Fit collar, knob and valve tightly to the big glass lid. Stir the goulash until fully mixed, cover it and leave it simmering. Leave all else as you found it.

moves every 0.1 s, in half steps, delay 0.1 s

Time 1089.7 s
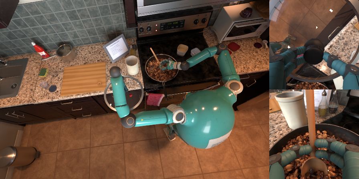C564 R531756433423546544550500587005t500487629i512509631m488509630e646713430 L458722356500600500431500573033t500526645i512476646m488476646e474698291

R382492545500508500500e391506477
R404472572501508502500e417492475
R434462595501508502500
R462472605501508502500
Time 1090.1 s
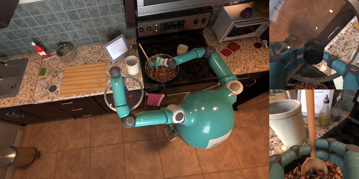C564 R511753445425546548554500584005t500487629i512509631m488509630e630713426 L457722356500600499431500573033t500526645i512476646m488476646e474698291

R485498593500508500500
R518530556500508500500
R549546513501508502500
R581536474501508502500
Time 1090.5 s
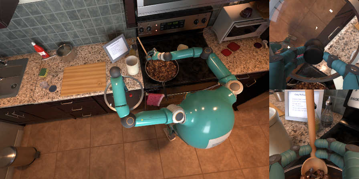C564 R512757460429546553560500580005t500487629i512509631m488509630e628716426 L457722356500600500431500573033t500526645i512476646m488476646e474698291

R600512446501508502500e583498525
R606500434500508500500e586488519
R603492433500508500500e578484512
R583466430500508500500e554470504
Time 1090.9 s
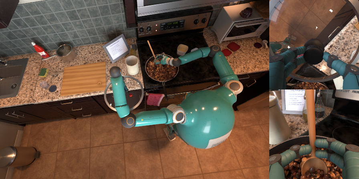C564 R534757448431545557564500577005t500487629i512509631m488509630e646715430 L457722356500600500431500573033t500526645i512476646m488476646e474697291

R561442421499508498500e527452495
R546434402499508498500e501444488
R543440388501508497500e481446485
R538484390501508497500e461474489
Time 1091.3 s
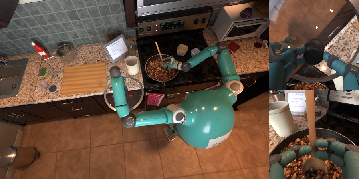C564 R544746431434545561568500573005t500487629i512509631m488509630e649707429 L457722356500600500431500573033t500526645i512476646m488476646e474697291

R526526410500508500500e444502493
R497548454500508500500
R470554502499508498500
R445538551499508498500
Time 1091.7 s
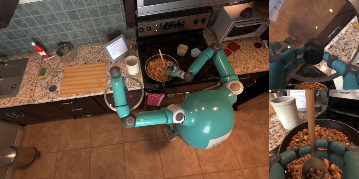C564 R547752416438545564572500569005t500487629i512509631m488509630e639707427 L457722356500600499431500573033t500526645i512476646m488476646e474698291

R431518585500506500500
R425506599500506500500e477510494
R423500603500506500500m500485491
R424494606501506502500
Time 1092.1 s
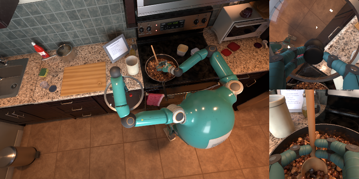C564 R529756437443546568577500564005t500487629i512509631m488509630e631712426 L458722356500600500431500573033t500526645i512476646m488476646e474697291

R433492611501508502500
R468474618500508500500
R505460619500506500500
R532470610501506502500
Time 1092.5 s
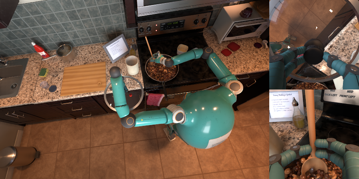C564 R521753459447546571580499560005t500487629i512509631m488509631e626714425 L457722356500600500431500573033t500526645i512476646m488476646e474698291

R544498585501508502500e533500512
R546532533501508502500e531510513
R543548478500506500500
R543534431500508500500
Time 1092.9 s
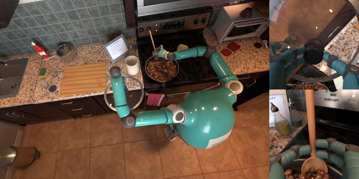C564 R530755472451546574583500556005t500487630i512509631m488509631e633714427 L457722356500600499431501573033t500526645i512476646m488476646e474698291

R543510399501508502500
R544502385500508500500
R540494385499508498500
R521466397500508500500
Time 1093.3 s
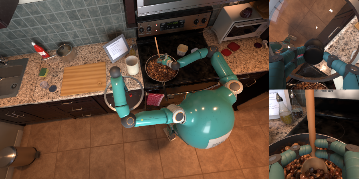C564 R541757448455546577586500550005t500487630i512509631m488509631e636714428 L457722356500600500431500573033t500526645i512476646m488476646e474698291

R498440404502508499500e451456476
R475432396501508497500e426450462
R464442386499508498500e409446446
R461486394498508501500e405446434
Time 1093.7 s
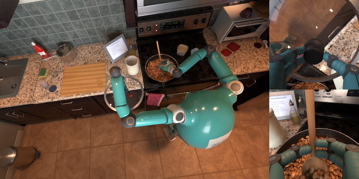C564 R537745425460546579589500545005t500487630i512509631m488509631e622704420 L457722356500600500431500573033t500526645i512476646m488476646e474697291

R463524415500508500500e412466435
R472550467500508500500e440508461
R479552524500508500500
R491538579500508500500
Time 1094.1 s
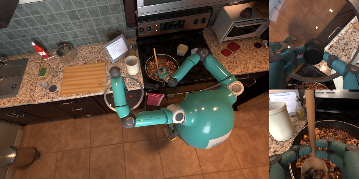C564 R531752415464545582592500540005t500487630i512509631m488509631e609701412 L457722355500600500431500573033t500526645i512476646m488476646e474698291

R500518613500508500500
R504506626498508501500
R505502628498506501500
R508498629500506500500
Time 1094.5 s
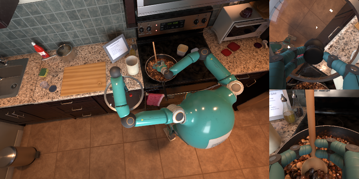C564 R530756439470546583594500534005t500487630i512509631m488509631e614706417 L457722356500600500431500573033t500526645i512476646m488476646e474698291

R517492629502506499500
R548474610501508502500
R572460587501508502500
R552468545
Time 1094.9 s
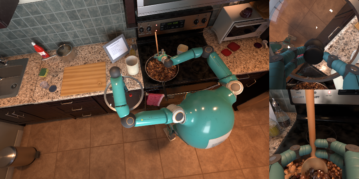C564 R538752466475546585596500529005t500487630i512509631m488509631e623708422 L457722356500600500431500573033t500526645i512476646m488476646e474698291

R520488512
hold
hold
hold
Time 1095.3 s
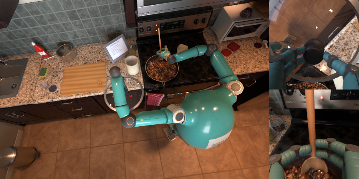C564 R542750469475546585596500528005t500487630i512509631m488509631e630705424 L457722356500600500431500573033t500526645i512476646m488476646e474698291

hold
hold
hold
hold
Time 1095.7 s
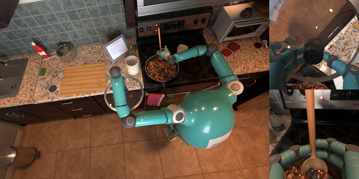C564 R542750469475545586596500528005t500487630i512509631m488509631e630705424 L457722356500600500431500573033t500526645i512476646m488476646e474698291

hold
hold
hold
hold
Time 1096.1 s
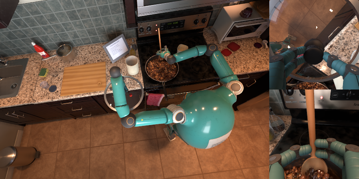C564 R542750469475545586596500528005t500487630i512509631m488509631e630705424 L457722356500600500431500573033t500526645i512476646m488476646e474698291

R538506517500504500500e529494508
R572514526500508500500e555492515
R559532501500508500500
R525548460500508500500
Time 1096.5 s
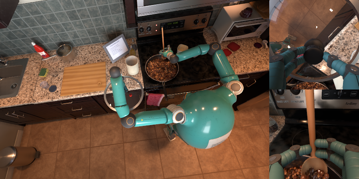C564 R551752473478545587597500524005t500487630i512509631m488509631e636704426 L457722356500600500431500573033t500526645i512476646m488476646e474698291

R490536420500508500500
R468514395500508500500
R463500384500508500500
R462492387500508500500
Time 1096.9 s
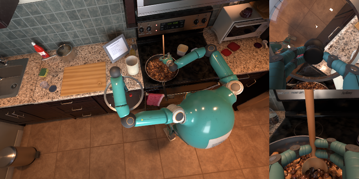C564 R548758454483545588598500519005t500487630i512509631m488509631e629707425 L457722356500600500431500573033t500526645i512476646m488476646e474698291

R452466408500508500500
R438438428500508500500e423452438
R419432434500508500500e414450421
R403442433500508500500
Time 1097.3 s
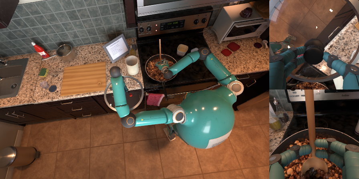C564 R534747433489545589599500512005t500487630i512509631m488509631e607700410 L457722356500600500431500573033t500526645i512476646m488476646e474698291

R404484441500508500500
R419526456500508500500
R456550493500506500500
R497554533501506502500
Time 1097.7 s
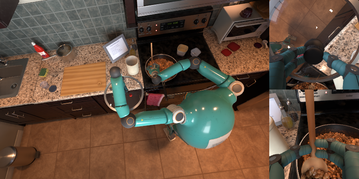C564 R518749423494546589600499507005t500487630i512509631m488509631e593705396 L457722356500600499431500573033t500526645i512476646m488476646e474697291

R541538571501506502500
R571518594500506500500m500485489
R584506603500506500500
R584502601
